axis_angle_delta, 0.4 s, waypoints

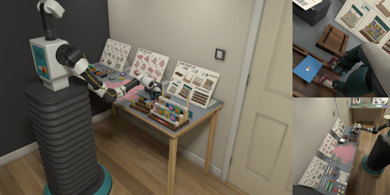R 582 -327 891, 5 14 -99, 100 0 5, 13, tips 15 33 125, 24 61 125, 6 61 126, -10 40 66, -21 39 59. Base. Camera -745 -1406 1798, 67 58 -47, 66 -76 0

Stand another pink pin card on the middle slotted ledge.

position: 0.0 0.1 -1.0; rotation: 0.83 0.55 0.12 0.1; gripper: 1.0; thumb: 0.0 0.3 0.0; index: 0.0 -0.2 0.0; middle: 0.0 -0.3 0.0; ring: 0.0 0.0 0.0; little: 0.0 0.0 0.0
base: 0.0 0.0 0.0
